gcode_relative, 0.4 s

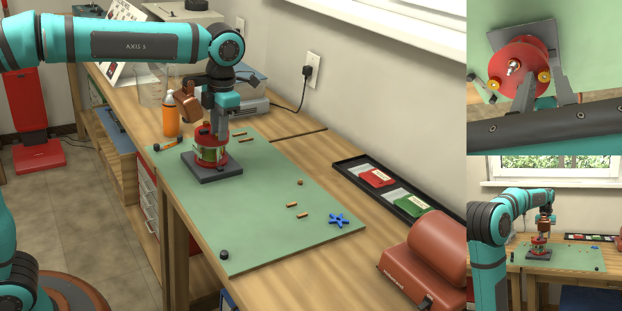R 556 -253 135, 0 0 -100, -26 -97 0, 26. Camera -95 -883 621, 64 57 -52, 69 -72 6

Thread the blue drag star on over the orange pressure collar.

G91 G1 X9.2 Y-45.0 Z9.6 A0.1 B0.1 C18.7 S26.5
